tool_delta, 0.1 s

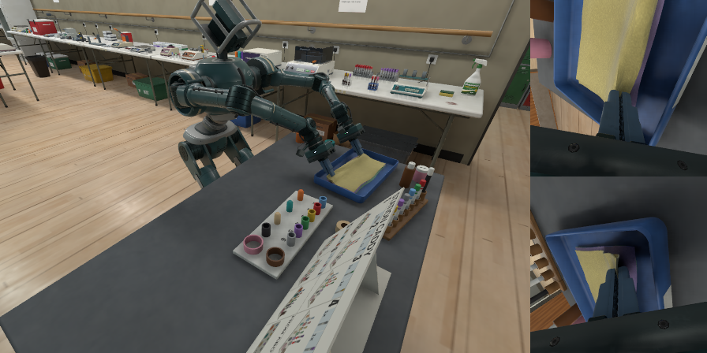R 268 561 889, 48 77 -42, -57 64 52, 2. L 439 559 1071, 48 76 -43, -56 65 52, 2. Base. Camera 1333, 1 55 84, 100 -1 0

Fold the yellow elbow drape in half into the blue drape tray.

R500502499500500500501 L500501500500500500502 B500500500
